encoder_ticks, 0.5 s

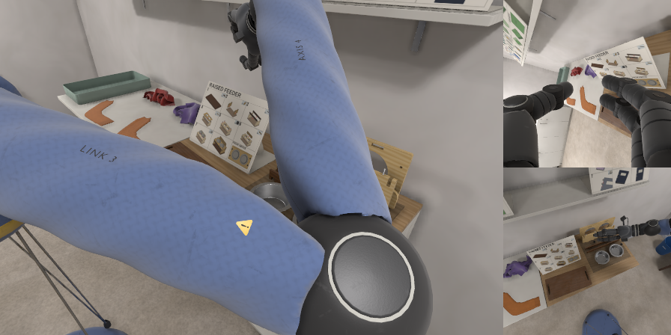R joints 42 73 -17 126 -53 6 -111, 722 -297 526, 59 68 -43, 3 -55 -83, 40, tips 0 -32 177, 15 30 178, -15 30 178. Torso joints 781. Base. Camera 55 -794 685, 68 48 -56, 57 -82 0
2523,2882,1849,3485,1445,2121,781,40,0,-32,177,15,30,178,-15,30,178,781,0,0,2048

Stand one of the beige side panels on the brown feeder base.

2639,2872,1664,3437,1487,2120,908,40,0,-32,177,15,31,178,-15,31,178,781,0,0,2048
